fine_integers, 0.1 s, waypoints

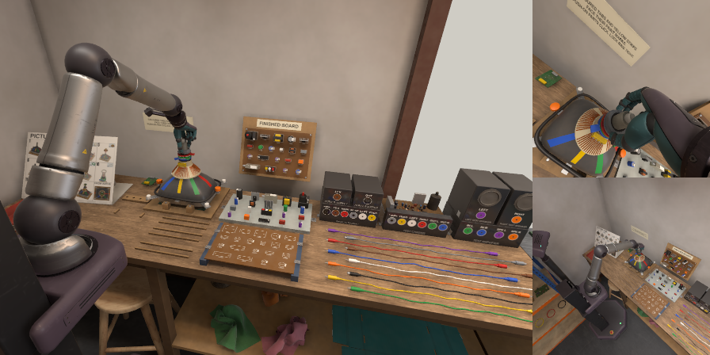R 687 2 257, -1 1 -100, 100 9 0, 42, tips 15 18 124, 23 74 125, 6 75 125, -10 43 56, -22 42 51. Base. Camera -336 -544 708, 87 16 -46, 20 -98 3
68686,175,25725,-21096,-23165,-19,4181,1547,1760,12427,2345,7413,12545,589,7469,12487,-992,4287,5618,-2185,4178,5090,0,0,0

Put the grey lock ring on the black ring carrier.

68673,111,25514,-24683,-19347,89,2752,1612,4151,11843,2213,6247,12332,620,6458,12220,-1009,4271,5607,-2148,4180,5080,-4,-58,-5
